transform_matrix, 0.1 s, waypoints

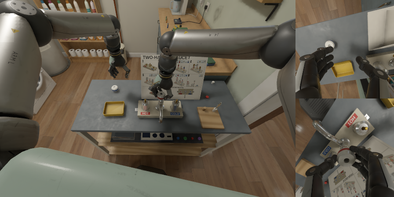R 541 16 167, 0 1 -100, 56 83 1, 41, tips 0 -26 144, 23 21 145, 0 32 147, -23 22 145. L 660 297 165, 1 0 -100, -11 -99 0, 58, tips 0 39 145, 23 -37 146, 0 -37 147, -23 -37 146. Base. Head 11 53. Camera 129 16 678, 59 11 -80, 19 -98 0
right matrix: -0.830 0.558 0.003 0.541 0.558 0.830 0.015 0.016 0.006 0.014 -1.000 0.167; gripper: 0.041; thumb: 0.000 -0.026 0.144; index: 0.023 0.021 0.145; middle: 0.000 0.032 0.147; ring: -0.023 0.022 0.145
left matrix: 0.994 -0.106 0.011 0.660 -0.106 -0.994 -0.004 0.297 0.012 0.003 -1.000 0.165; gripper: 0.058; thumb: 0.000 0.039 0.145; index: 0.023 -0.037 0.146; middle: 0.000 -0.037 0.147; ring: -0.023 -0.037 0.146
base: 0.000 0.000 0.000
head: 0.193 0.926

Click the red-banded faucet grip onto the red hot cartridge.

right matrix: -0.830 0.558 0.010 0.543 0.558 0.830 0.021 0.057 0.003 0.023 -1.000 0.167; gripper: 0.026; thumb: 0.000 -0.002 0.135; index: 0.023 0.012 0.143; middle: 0.000 0.007 0.140; ring: -0.023 0.010 0.141
left matrix: 0.994 -0.106 0.011 0.660 -0.106 -0.994 -0.003 0.296 0.011 0.002 -1.000 0.165
